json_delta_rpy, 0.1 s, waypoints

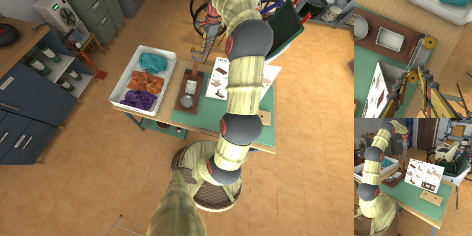R 758 78 1095, 0 0 -100, 96 27 0, 23. Base. Camera 36 198 1672, 36 3 -93, 9 -100 0

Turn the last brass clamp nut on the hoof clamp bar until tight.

{"arm": {"position": {"x": 0.6, "y": -0.6, "z": 0.1}, "rotation": {"roll": 0.0, "pitch": -0.4, "yaw": -6.5}, "grip": 0.00}, "base": {"forward": -0.1, "left": 0.0, "turn_left": 0.0}}
